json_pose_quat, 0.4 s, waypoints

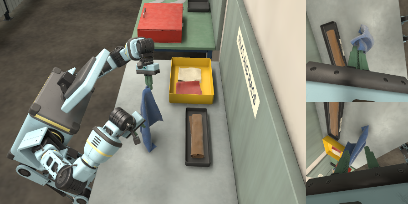R 531 -210 305, 22 54 -81, -69 -50 -52, 38. L 553 51 338, 11 -37 -92, -87 42 -27, 2. Base. Camera 706 -1137 1276, -9 75 -65, 100 9 -3
{"right": {"position": [0.531, -0.210, 0.305], "rotation": [0.305, -0.866, 0.396, 0.011], "gripper": 0.038}, "left": {"position": [0.553, 0.051, 0.338], "rotation": [0.050, 0.506, -0.840, 0.189], "gripper": 0.002}, "base": [0.000, 0.000, 0.000]}

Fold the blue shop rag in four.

{"right": {"position": [0.530, -0.206, 0.293], "rotation": [0.316, -0.913, 0.259, -0.018]}, "left": {"position": [0.546, 0.091, 0.367], "rotation": [-0.043, 0.493, -0.855, 0.155], "gripper": 0.000}}
